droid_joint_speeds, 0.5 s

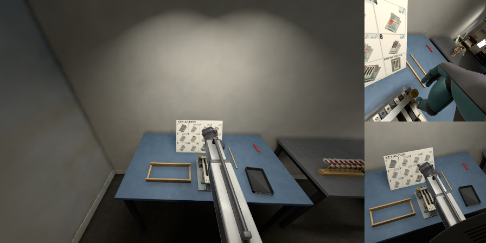R joints -2 91 121 -32 -81 76, 699 -66 175, -1 6 -100, 33 -94 -6, 36, tips 15 22 122, 24 73 123, 6 73 123, -9 32 78, -18 32 71. Torso joints 693. Base. Camera 43 174 872, 83 2 -56, 3 -100 0

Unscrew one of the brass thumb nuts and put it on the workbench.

[0.03, -0.08, 0.164, 0.17, -0.82, 1.47, 0.61, 0.000, 0.000, 0.000, 0.000, 0.000, 0.000, 0.000, 0.000, 0.000, 0.000, 0.000, 0.000, 0.000, 0.000, 0.000, 0.000, 0.000, 0.000, 0.000]
